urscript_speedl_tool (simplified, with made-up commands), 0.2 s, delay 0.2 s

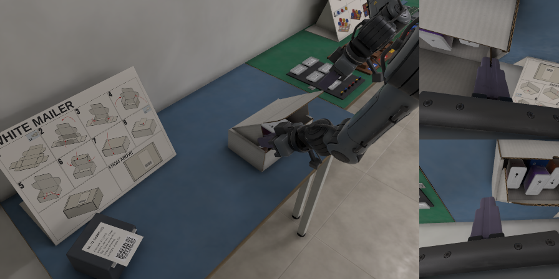R 349 566 856, -34 90 27, -56 4 -83, 0. L 156 657 699, -53 61 59, -70 7 -71, 2. Base. Camera 1563, 0 68 73, 100 0 0

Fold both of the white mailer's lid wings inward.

right: speedl(in_tool([-0.078, 0.015, 0.007, -0.20, 0.36, -0.58]), a=5)
right: rq_move(255)
left: speedl(in_tool([0.000, 0.000, 0.000, 0.00, 0.00, 0.00]), a=5)
left: rq_move(255)
set_base([0.000, 0.000, 0.00])
